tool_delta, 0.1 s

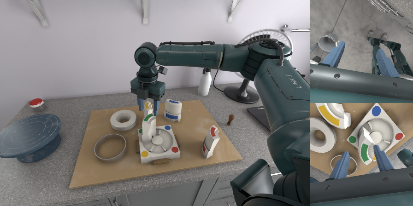R -24 342 420, 0 100 0, 90 0 -44, 52. L -470 236 -13, 0 100 -1, 87 0 50, 69. Base. Camera 517, 0 59 80, 100 0 0

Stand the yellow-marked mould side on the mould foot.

R541476504499500470500 L500500500500500500500 B500500500
